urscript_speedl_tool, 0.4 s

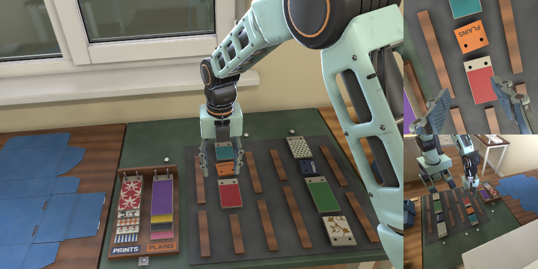R 19 600 618, -1 100 0, 100 1 7, 68. Camera 703, -3 62 78, 100 5 0

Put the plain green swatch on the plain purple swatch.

speedl(in_tool([-0.016, 0.227, 0.034, 0.00, 0.00, 0.00]), a=5)
rq_move(129)
